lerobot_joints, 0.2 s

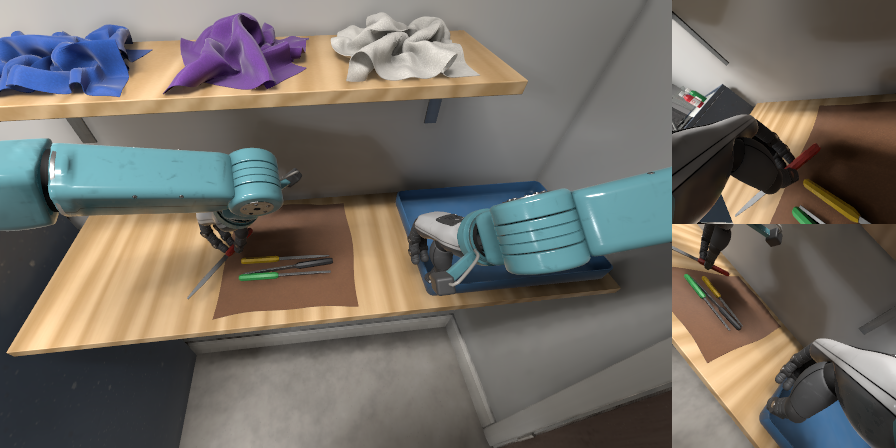R joints 118 54 -125 139 42 -64 91, 430 -184 82, 0 0 -100, 99 17 0, 22, tips 15 28 124, 21 65 126, 4 66 125. L joints 101 18 -108 93 64 -98 136, 539 141 49, 0 0 -100, -53 -85 0, 7, tips 15 -35 124, 21 -57 125, 4 -58 125. Torso joints 257. Base. Camera 167 -9 491, 67 -8 -74, -12 -99 0
{"right_j1.pos": 118.0, "right_j2.pos": 53.5, "right_j3.pos": -125.1, "right_j4.pos": 139.1, "right_j5.pos": 41.6, "right_j6.pos": -63.8, "right_j7.pos": 90.9, "right_grip.pos": 23, "right_thumb_x.pos": 14.7, "right_thumb_y.pos": 28.2, "right_thumb_z.pos": 124.3, "right_index_x.pos": 20.7, "right_index_y.pos": 65.3, "right_index_z.pos": 125.5, "right_middle_x.pos": 3.8, "right_middle_y.pos": 65.6, "right_middle_z.pos": 125.3, "left_j1.pos": 100.5, "left_j2.pos": 17.9, "left_j3.pos": -108.4, "left_j4.pos": 93.1, "left_j5.pos": 63.5, "left_j6.pos": -98.3, "left_j7.pos": 135.6, "left_grip.pos": 8, "left_thumb_x.pos": 14.5, "left_thumb_y.pos": -35.1, "left_thumb_z.pos": 124.0, "left_index_x.pos": 21.0, "left_index_y.pos": -56.9, "left_index_z.pos": 125.3, "left_middle_x.pos": 3.8, "left_middle_y.pos": -57.8, "left_middle_z.pos": 125.1, "t1.pos": 257.4, "forward.pos": 0.0, "left.pos": 0.0, "turn_left.pos": 0.0}

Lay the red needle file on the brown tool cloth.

{"right_j1.pos": 117.9, "right_j2.pos": 53.4, "right_j3.pos": -125.1, "right_j4.pos": 139.0, "right_j5.pos": 41.4, "right_j6.pos": -63.7, "right_j7.pos": 90.9, "right_grip.pos": 23, "right_thumb_x.pos": 14.7, "right_thumb_y.pos": 28.3, "right_thumb_z.pos": 124.3, "right_index_x.pos": 20.7, "right_index_y.pos": 65.4, "right_index_z.pos": 125.5, "right_middle_x.pos": 3.9, "right_middle_y.pos": 65.7, "right_middle_z.pos": 125.3, "left_j1.pos": 101.2, "left_j2.pos": 16.7, "left_j3.pos": -109.2, "left_j4.pos": 94.4, "left_j5.pos": 61.2, "left_j6.pos": -95.0, "left_j7.pos": 130.7, "left_grip.pos": 0, "left_thumb_x.pos": 16.9, "left_thumb_y.pos": -50.9, "left_thumb_z.pos": 118.3, "left_index_x.pos": 20.3, "left_index_y.pos": -46.6, "left_index_z.pos": 121.3, "left_middle_x.pos": 4.1, "left_middle_y.pos": -53.1, "left_middle_z.pos": 123.1, "t1.pos": 258.0, "forward.pos": -0.1, "left.pos": -0.2, "turn_left.pos": 0.0}
